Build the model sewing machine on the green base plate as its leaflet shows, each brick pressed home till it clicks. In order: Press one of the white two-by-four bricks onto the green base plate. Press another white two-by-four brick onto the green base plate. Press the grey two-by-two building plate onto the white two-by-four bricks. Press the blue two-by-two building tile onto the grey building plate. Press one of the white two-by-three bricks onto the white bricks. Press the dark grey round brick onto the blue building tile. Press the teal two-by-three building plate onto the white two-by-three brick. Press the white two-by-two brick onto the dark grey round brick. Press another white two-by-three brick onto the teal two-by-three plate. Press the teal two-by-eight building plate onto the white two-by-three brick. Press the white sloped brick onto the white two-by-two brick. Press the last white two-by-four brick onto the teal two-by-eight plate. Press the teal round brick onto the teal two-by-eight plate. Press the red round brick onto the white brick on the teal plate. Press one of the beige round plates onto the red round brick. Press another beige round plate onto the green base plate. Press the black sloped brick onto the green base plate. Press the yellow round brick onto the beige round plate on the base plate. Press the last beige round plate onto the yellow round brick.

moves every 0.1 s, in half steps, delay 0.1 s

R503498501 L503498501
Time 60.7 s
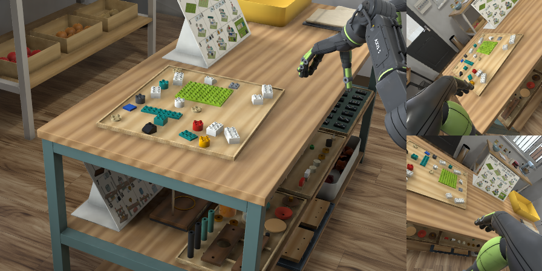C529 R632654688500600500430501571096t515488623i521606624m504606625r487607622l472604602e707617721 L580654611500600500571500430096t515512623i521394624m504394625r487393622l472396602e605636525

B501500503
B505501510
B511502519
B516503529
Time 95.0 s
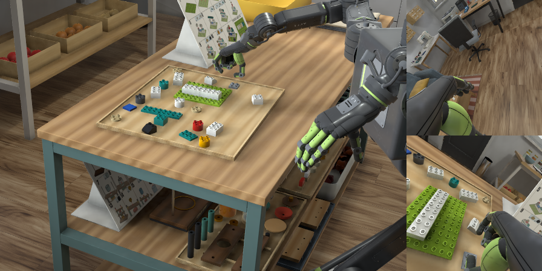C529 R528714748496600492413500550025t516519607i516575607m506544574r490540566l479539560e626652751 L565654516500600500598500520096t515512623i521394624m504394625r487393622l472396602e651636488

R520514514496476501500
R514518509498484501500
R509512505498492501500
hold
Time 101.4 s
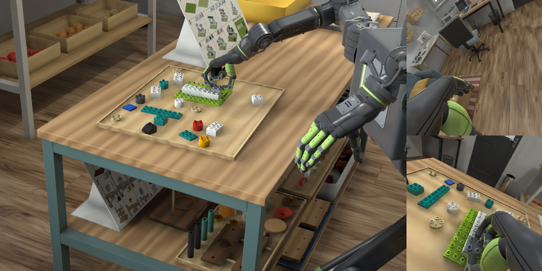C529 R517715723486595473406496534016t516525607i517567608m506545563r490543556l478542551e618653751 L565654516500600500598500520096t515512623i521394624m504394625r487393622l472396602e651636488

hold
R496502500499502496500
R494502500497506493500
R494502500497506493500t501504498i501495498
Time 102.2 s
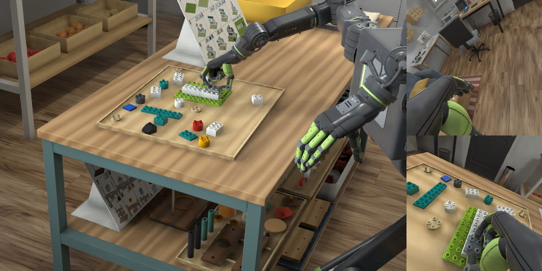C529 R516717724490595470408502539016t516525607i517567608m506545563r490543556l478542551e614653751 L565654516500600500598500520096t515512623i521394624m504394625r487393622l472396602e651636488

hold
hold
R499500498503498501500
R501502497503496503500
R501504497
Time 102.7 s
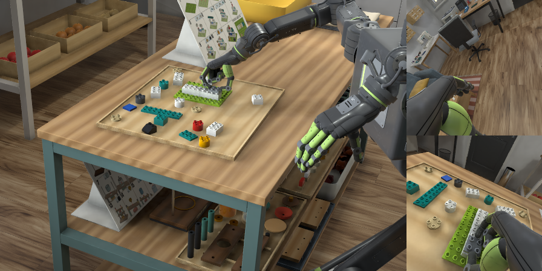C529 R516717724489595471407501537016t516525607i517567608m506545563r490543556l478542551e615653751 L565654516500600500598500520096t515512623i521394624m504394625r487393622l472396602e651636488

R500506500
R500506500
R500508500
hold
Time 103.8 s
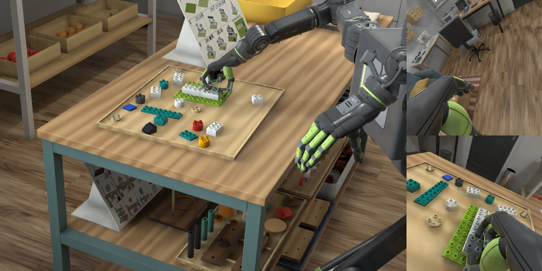C529 R516719724489595471407500537020t516522607i517569607m506545563r490543556l478542551e614653751 L565654516500600500598500520096t515512623i521394624m504394625r487393622l472396602e651636488

Rt500497500i499508501m500499506r500499504l501498505
Rt500499500i499507501m500500507r500498507l500499504
R497498499m500500506r500500504l500499503
R497484499i499504502m500500505r500500503l500500502
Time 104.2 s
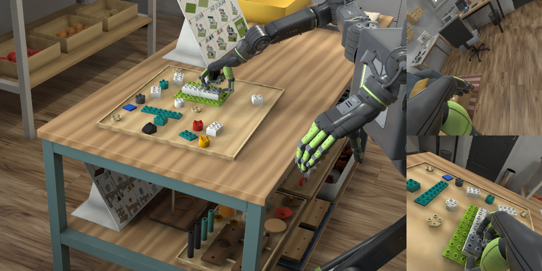C529 R516719724489595471407500537027t516518607i517576607m506544569r490541561l478540555e614653751 L565654515500600500598500520096t515512623i521394624m504394625r487393622l472396602e651636488

R494470502r500500502
R475478512i500498500m500500502r500500502l500500502
R458496519r500500502
R468510511i500497499r500500502l500500502
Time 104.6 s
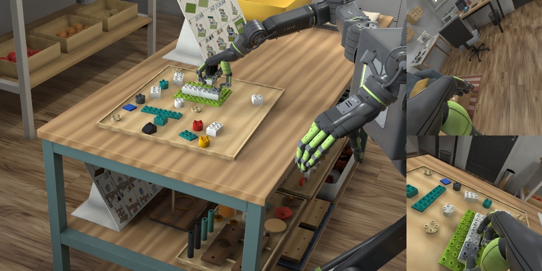C529 R513715725489595471407500537027t516518607i516577608m506544574r490541564l478540557e614653751 L565654516500600500598500520096t515512623i521394624m504394625r487393622l472396602e651636488

R488516503i500498500r500499501
R499522498r500499501l501500501
R502528499
R503528501t500501500l501499501
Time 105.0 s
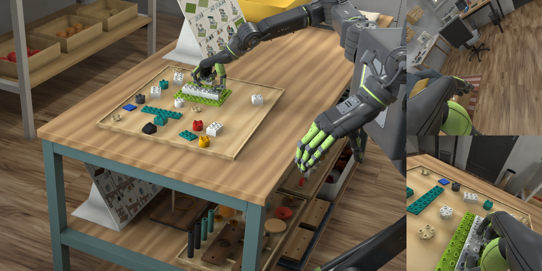C529 R510717726488595471407500537026t517519606i516575608m506544574r490540566l479540559e609653751 L565654515500600500598500520096t515512623i521394624m504394625r487393622l472396602e651636488

R503526501503502501500
R503524503506504510500t498499501
R503516503509506518500
R503498501507506512500
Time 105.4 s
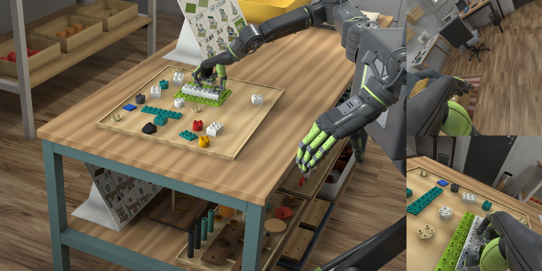C529 R510717726483595473408494539024t519520605i516575608m506544574r490540566l479539560e610653751 L565654515500600500598500520096t515512623i521394624m504394625r487393622l472396602e651636488

R503478501501502504500t496498502
R509460501498498494500t496497502
R519454493494494485500t499499500e513502499
R514464492495494487500
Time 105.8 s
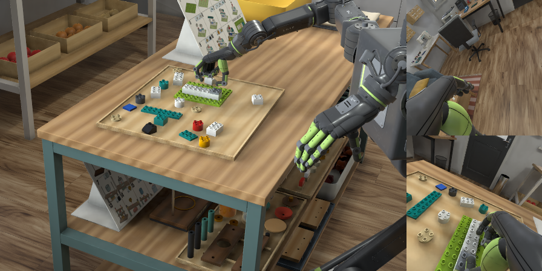C529 R511712726484595473408496539026t515518607i516575608m506544574r490540566l479539560e613652751 L565654516500600500598500520096t515512623i521394624m504394625r487393622l472396602e651636488

R505474496
R499486498t501500500
hold
hold
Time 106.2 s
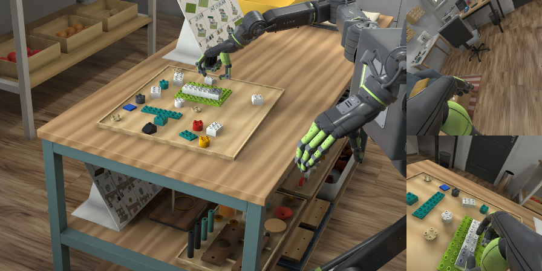C529 R513707725489595471407500537026t516518607i516575608m506544574r490540566l479539560e614653751 L565654516500600500598500520096t515512623i521394624m504394625r487393622l472396602e651636488

hold
Rt500500501i500501502m500500501
Rt501496508i500507510m500501512
Rt502486515i503519516m499510532
Rt500476515i503526513m499538546
Rt497475508i505519506m500559537
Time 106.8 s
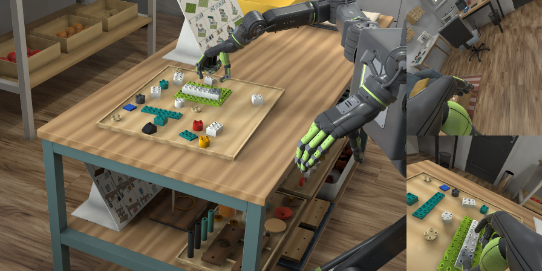C529 R513707725489595471407500537044t518510619i517589622m505547597r490540566l479539560e614653751 L565654516500600500598500520096t515512623i521394624m504394625r487393622l472396602e651636488

Rt500483501i505508501m501544518
Rt499493499i504504500m501525502
Rt500497499m501511499
hold
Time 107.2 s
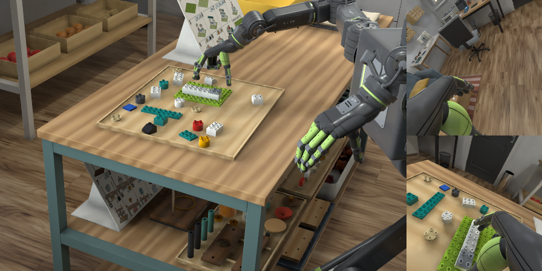C529 R513707725489595471407500537096t516489623i523605624m506600625r490540566l479539560e614653751 L565654516500600500598500520096t515512623i521394624m504394625r487393622l472396602e651636488

hold
hold
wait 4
R472500489502502499500t499509502i501496501m500494501
R442502478506504498500t499518502i501488501m500487501
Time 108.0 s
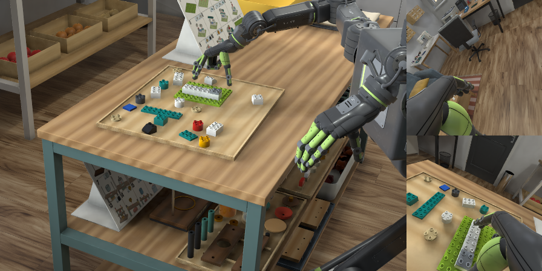C529 R512707725489595472407500537096t515488623i523604625m506606625r490540566l479539560e611653751 L565654516500600500598500520096t515512623i521394624m504394625r487393622l472396602e651636488

R420504467509506496500
R407504461511508496500t500511500i500494499m500489500
R402504459513510495500t500510500i500494499m500489500
R403502461515512494500t500511499i500491499m500489499e383498458
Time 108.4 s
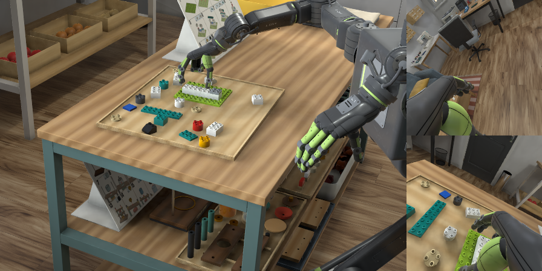C529 R494708718491597478409500542071t515506625i524591626m506591626r490540566l479539560e588653747 L565654516500600500598500520096t515512623i521394624m504394625r487393622l472396602e651636488

R403502461517512493500t500512500i500490500m500488500e383494447
R402502459517512493500t500510500i500489500m500488500e386494433
R403502461515510494500t500502500i500489500m500495500
R404502462515510494500t500502500i500495500m500495500
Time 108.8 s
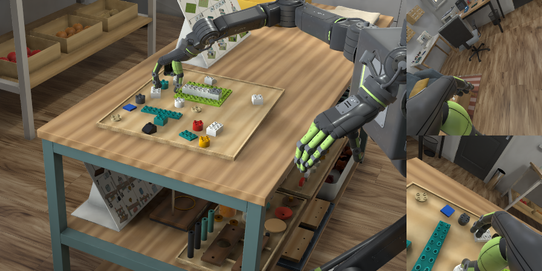C529 R473709710495599490413501549043t515519625i524578626m506576626r490540566l479539560e563652732 L565654516500600500598500520096t515512623i521394624m504394625r487393622l472396602e651636488

R408506463512510493500
R413508465510508494500t501510498i499497499m500494498r500500498l500501498
R434514474507506497500t500502499i500497499m500498499r499500500l500500499
R457518484504504500500t501508499i500493499m500496499r500500498l500500498
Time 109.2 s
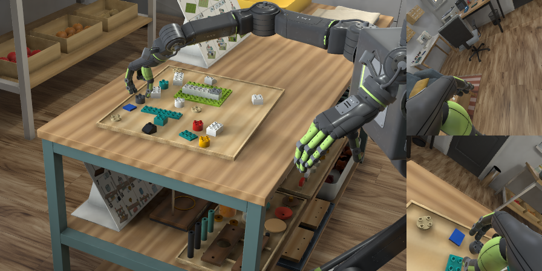C529 R455711703500600498416501554037t515521624i524574625m506572625r490540566l479539559e548654715 L565654515500600500598500520096t515512623i521394624m504394625r487393622l472396602e651636488

R481512495t500496501i500500501m500502501r500500501l500500501
hold
hold
hold
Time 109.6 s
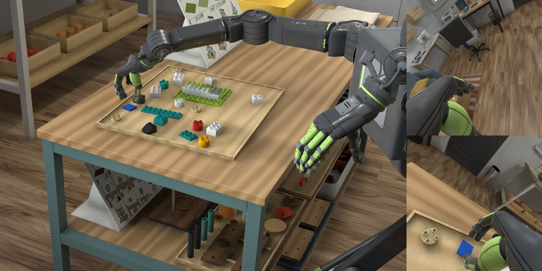C529 R449714700500600499417500556034t515523624i523572626m506572625r490540566l479539559e543656707 L565654515500600500598500520096t515512623i521394624m504394625r487393622l472396602e651637488

hold
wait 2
R503496501
hold
hold
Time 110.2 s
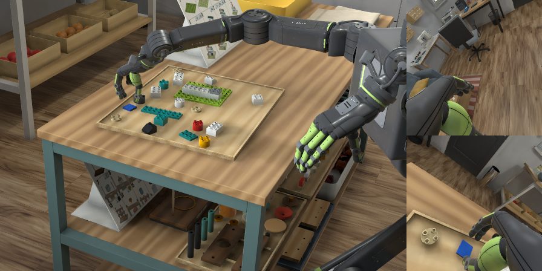C529 R449713700500600500417500556037t515521624i523572626m506573625r490540566l479539559e543655707 L565654515500600500598500520096t515512623i521394624m504394625r487393622l472396602e651637488

R503498501
hold
R504502500500502500500
R509508501500508500500
R510516503500508500500
R507524502
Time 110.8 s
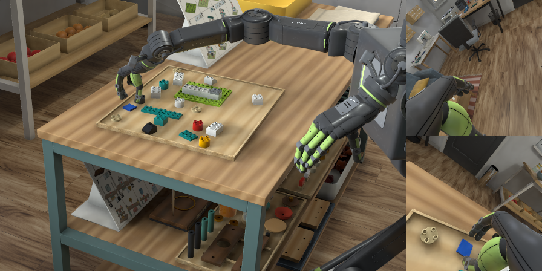C529 R450714700500600500419500558037t515521624i523572626m506573625r490540566l479539559e544656707 L565654515500600500598500520096t515512623i521394624m504394625r487393622l472396602e651637488

R503526501
R502524499
R503514501
hold
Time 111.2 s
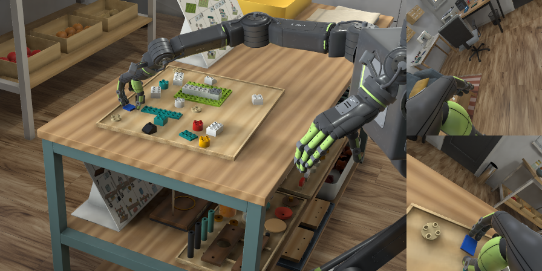C529 R450720701500600500419500559037t515521624i523572626m506573625r490540566l479539559e544658707 L565654515500600500598500520096t515512623i521394624m504394625r487393622l472396602e651637488

R501500502
hold
Ri501501499
R506500498
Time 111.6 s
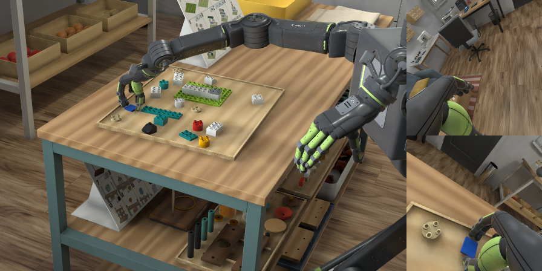C529 R450721701500600500420500559037t515521624i523572626m506573625r490540566l479539559e544659707 L565654515500600500598500520096t515512623i521394624m504394625r487393622l472396602e651637488

R509498494
R509498496
R506498498
hold
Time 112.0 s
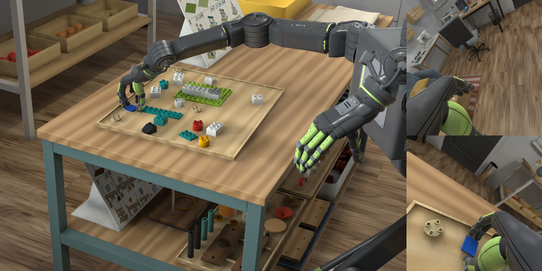C529 R451721700500600500419500559036t515522624i524573625m506573625r490540566l479539559e544658708 L565654515500600500598500520096t515512623i521394624m504394625r487393622l472396602e651636488

hold
Rt500504500i499496500m500495500
hold
Rt500505500i500497501
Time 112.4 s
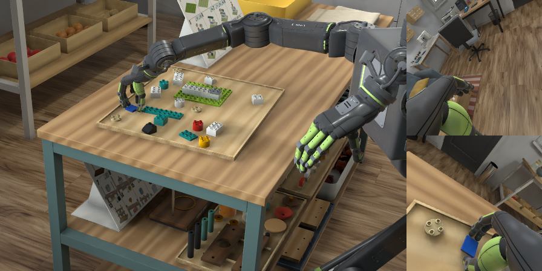C529 R452721700500600500419500559031t515524624i524570625m506569625r490540566l479539559e544658708 L565654515500600500598500520096t515512623i521394624m504394625r487393622l472396602e651637488

Rt499500500i500501501m500499500
Rt500504499i500499500m500498499r500500499l500500499
R503500501t500505499r500500497l500500497
R505500496500506500500t500506499i500497499m500497499
R506498489500514500500r500500497
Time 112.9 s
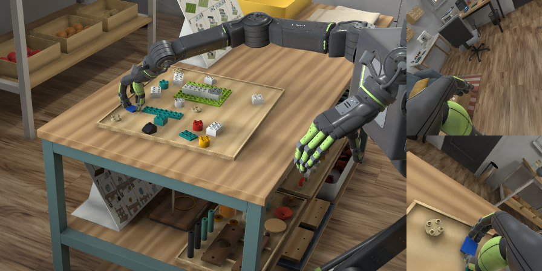C529 R451721700500600500419500559028t515526624i524569625m506568625r490540565l478539558e544658708 L565654515500600500598500520096t515512623i521394624m504394625r487393622l472396602e651636488

R507498480500522500500r500500497l501501498
R511498479500528500500l501501498
R510498477500530500500r500501498l501501498
R509500479500532500500
